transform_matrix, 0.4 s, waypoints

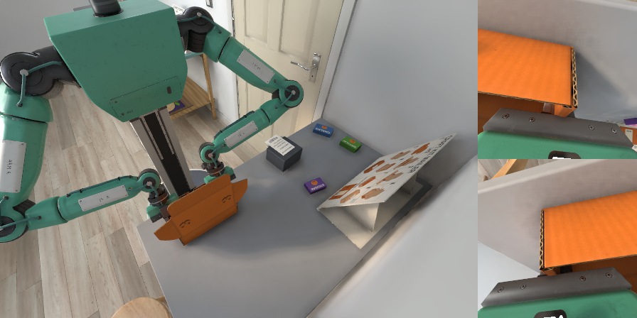R 425 -135 803, 57 -2 -82, 3 100 0, 10. L 436 90 801, 55 -2 -84, 3 100 0, 9. Base. Camera 848 -106 1557, -56 35 -75, 58 81 -5
right matrix: -0.819 0.032 0.573 0.425 0.026 1.000 -0.018 -0.135 -0.574 0.000 -0.819 0.803; gripper: 0.010
left matrix: -0.836 0.034 0.548 0.436 0.026 0.999 -0.022 0.090 -0.548 -0.004 -0.836 0.801; gripper: 0.009
base: 0.000 0.000 0.000

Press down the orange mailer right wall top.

right matrix: -0.809 0.031 0.587 0.426 0.026 1.000 -0.018 -0.136 -0.588 0.001 -0.809 0.789; gripper: 0.007
left matrix: -0.819 0.043 0.573 0.437 0.031 0.999 -0.030 0.091 -0.573 -0.007 -0.819 0.788; gripper: 0.007
